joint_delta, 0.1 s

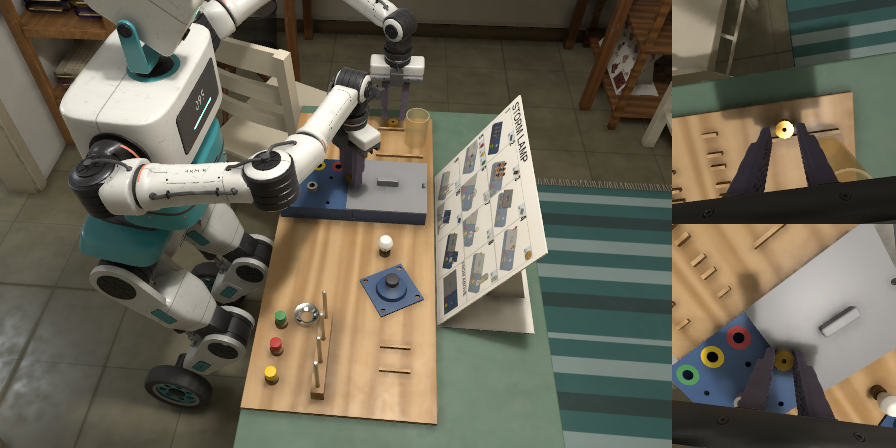R joints 98 -2 -94 76 -81 88 -155, 443 75 75, 0 0 -100, 78 -62 0, 24. L joints 114 51 -124 87 105 -77 125, 507 344 51, 0 0 -100, 100 10 0, 34. Torso joints 257. Base. Camera 604 -866 1049, -13 63 -77, 98 19 -2

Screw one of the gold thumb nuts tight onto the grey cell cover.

R503500496499503497618494 B500500500
